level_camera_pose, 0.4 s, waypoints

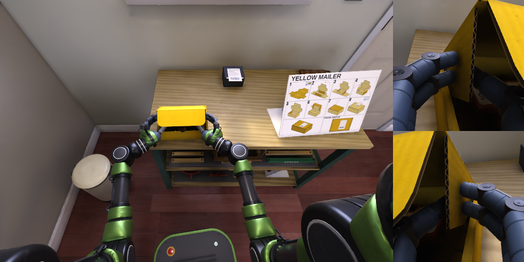R 38 653 533, -27 5 96, 96 7 26, 1, tips 0 -8 144, 12 9 145, -12 9 145. L -173 652 528, 22 5 97, 97 -8 -22, 0, tips 0 9 144, 12 -8 145, -12 -9 145. Base. Head -8 55. Camera 764, 0 82 57, 100 0 0
R509663383473505596596507526001t500500500i500500500m500500500 L457663382522505597597492478000t500500500i500500500m500500500 B500500500 E500500

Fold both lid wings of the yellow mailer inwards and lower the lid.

R509665383474504597596507526000t500503499i500495499m500495499 L457665382522504598597493479000t500496499i500503499m500506498
